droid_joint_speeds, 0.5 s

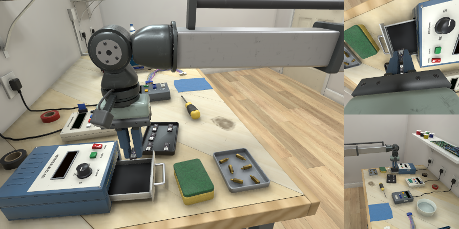R joints -42 95 251 253 0 -95 93, 795 667 81, 0 -1 -100, 78 62 0, 15. Camera 498 894 365, 55 -68 -49, -80 -60 -7

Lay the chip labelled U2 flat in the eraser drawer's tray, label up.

[-0.03, -0.05, 0.005, 0.005, 0.00, 0.05, 0.02, 0.88]
